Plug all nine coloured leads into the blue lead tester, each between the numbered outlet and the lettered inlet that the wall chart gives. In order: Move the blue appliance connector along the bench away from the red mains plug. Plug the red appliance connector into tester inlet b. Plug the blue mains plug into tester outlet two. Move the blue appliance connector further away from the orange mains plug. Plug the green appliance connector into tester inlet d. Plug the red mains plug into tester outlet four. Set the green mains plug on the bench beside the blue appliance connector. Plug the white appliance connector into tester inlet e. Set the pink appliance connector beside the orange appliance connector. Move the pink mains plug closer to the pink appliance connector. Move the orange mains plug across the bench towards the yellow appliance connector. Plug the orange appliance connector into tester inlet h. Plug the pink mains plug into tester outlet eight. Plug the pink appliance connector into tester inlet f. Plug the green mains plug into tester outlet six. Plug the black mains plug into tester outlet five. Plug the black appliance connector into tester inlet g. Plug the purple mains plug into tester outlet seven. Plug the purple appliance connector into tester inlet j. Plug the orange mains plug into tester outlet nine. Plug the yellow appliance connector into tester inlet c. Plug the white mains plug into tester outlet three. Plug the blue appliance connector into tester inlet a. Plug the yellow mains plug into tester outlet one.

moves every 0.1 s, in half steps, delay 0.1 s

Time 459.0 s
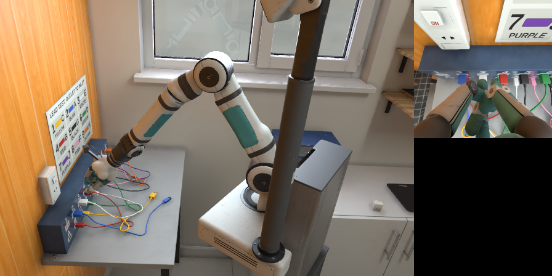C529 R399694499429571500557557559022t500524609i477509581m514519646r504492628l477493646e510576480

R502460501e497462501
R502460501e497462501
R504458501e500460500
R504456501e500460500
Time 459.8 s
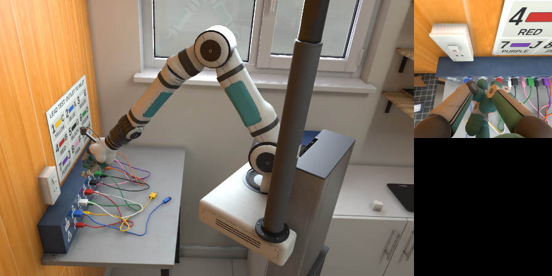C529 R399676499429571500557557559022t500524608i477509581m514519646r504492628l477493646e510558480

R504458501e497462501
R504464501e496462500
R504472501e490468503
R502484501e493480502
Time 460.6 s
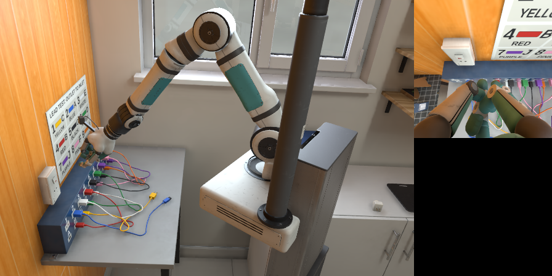C529 R399667499429571500557557559022t500524608i477509581m514519646r504492628l477493646e509547480

hold
R519508507
R536522512499504497500
R555536519490522487500
R568546524480540479500
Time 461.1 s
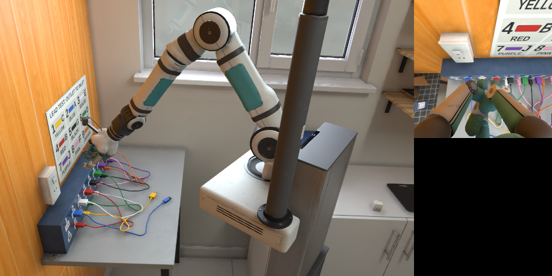C529 R402669500430571501558557558022t500523609i477509581m514519646r504492628l477493646e509547481

R566546523479548477500
R559540521481550478500
R551536518485550479500
R547532516486548482500
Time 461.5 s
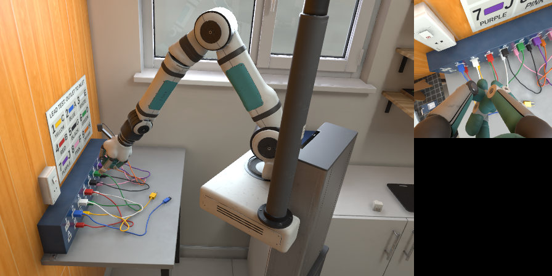C529 R416680506444582510581552525022t500524608i477509581m514519646r504492628l477493646e510546481

R545532515489548485500
R549534517491554484500
R553538518494562483500
R555538519496566483500
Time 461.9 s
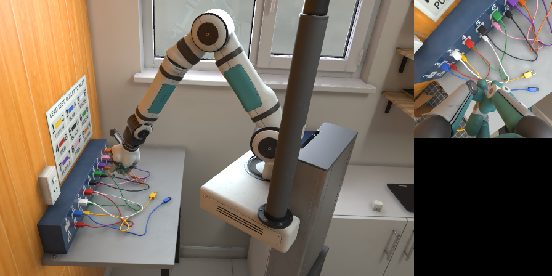C529 R427688509462590521590541487022t500523609i477509581m514519646r504492628l477493646e507548480

R555540519499566485500
R555540519503566486500
R557540520507566488500
R556542522511566489500
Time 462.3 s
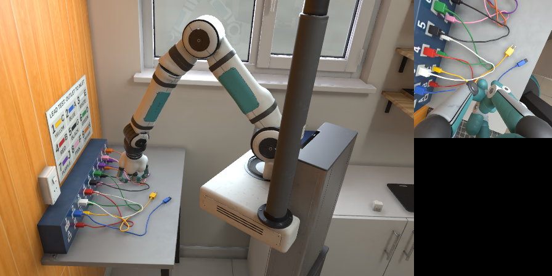C529 R439697514486593533576531443022t500524608i477509581m514519646r504492628l477493646e501552480

R556544522515566489500
R558546522521564491500
R560550521525562490500
R554560521527558491500
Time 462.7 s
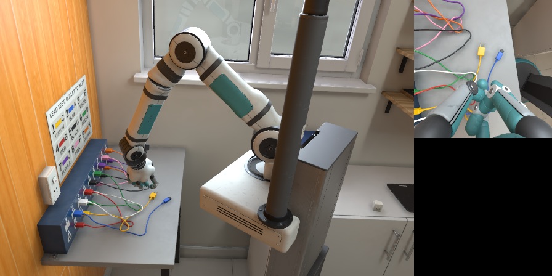C529 R452707519513589544543535416022t500523609i477509581m514519646r504492628l477492646e491562481

R541568520526550493500
R526560516519534496500
R513542510511520498500
R507522505506508500500
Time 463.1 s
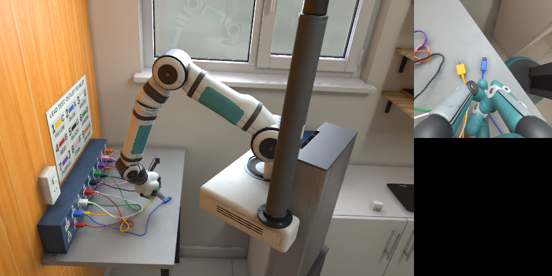C529 R462721523535579550513549414021t500523608i477509581m514519646r504492628l477492646e480578483

R504506501
hold
R503496499500500500500
R502498501
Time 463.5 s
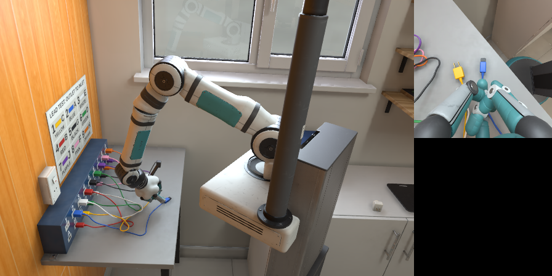C529 R462724524537578551510551415022t500524609i477509581m514519646r504492628l477492646e478581483

R504500501
R509506510
R516514519500502500500
R521526528500504500500
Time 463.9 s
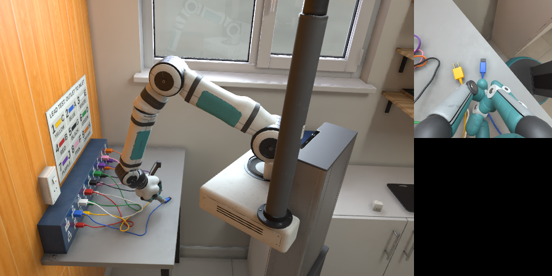C529 R463724525538577551510551415022t500523608i477509581m514519646r504492628l477492646e478582484

R524534531500506500500
R522536526
R517532517
R511524511499500502500
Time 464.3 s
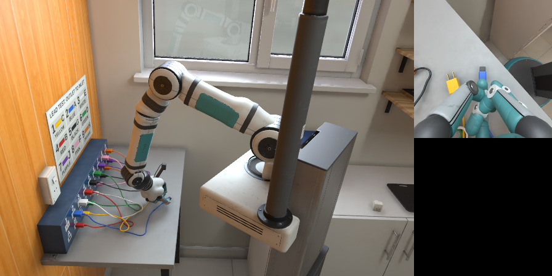C529 R467732531540577549507551414022t500524608i477509581m514519646r504492628l477492646e477588489

R507514505
R504506501
hold
hold
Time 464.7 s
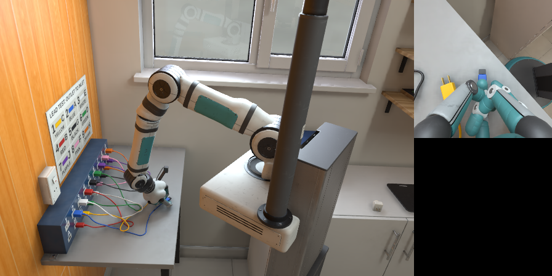C529 R469736532539578549507551414022t500523609i477509581m514519646r504492628l477492646e476591491

Rm500501501l499500501
Rl508503501
Rm493492500l510504500
Rm492492500l510504500
Rm492493500l507503499
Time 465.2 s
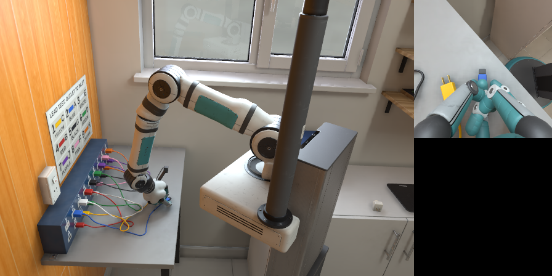C529 R468736532539578549507551414019t500524608i477509581m512516647r504492628l484495647e476591491

Rm491492498l502500499
Rm492493497l500500498
Rm493494495l498500497
Rm497499496l499502497
